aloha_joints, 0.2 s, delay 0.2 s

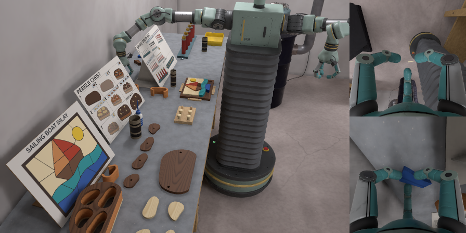R joints -34 96 -19 49 -63 66 67, 207 -792 16, 0 0 -100, 76 65 0, 28, tips 0 -22 133, 19 11 133, -18 11 133. L joints 122 73 -111 126 -114 113 -38, 358 357 225, 0 0 -100, 61 -79 0, 33, tips 0 24 133, 21 -12 133, -21 -13 133. Torso joints 437. Base. Camera 1987 -22 981, -81 -19 -55, -23 97 0
[2.126, 1.272, -1.937, 2.199, -1.996, 1.972, -0.657, 0.23, 0.000, 0.024, 0.133, 0.021, -0.012, 0.133, -0.021, -0.013, 0.133, -0.589, 1.672, -0.339, 0.857, -1.107, 1.158, 1.169, 0.19, 0.000, -0.022, 0.133, 0.019, 0.011, 0.133, -0.018, 0.011, 0.133, 0.437, 0.000, 0.000, 0.000]

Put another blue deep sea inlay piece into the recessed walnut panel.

[2.126, 1.272, -1.937, 2.199, -1.996, 1.972, -0.657, 0.23, 0.000, 0.024, 0.133, 0.021, -0.012, 0.133, -0.021, -0.013, 0.133, -0.573, 1.680, -0.367, 0.863, -1.091, 1.152, 1.168, 0.09, 0.000, -0.021, 0.131, 0.016, 0.009, 0.130, -0.014, 0.008, 0.131, 0.437, 0.000, 0.000, 0.000]
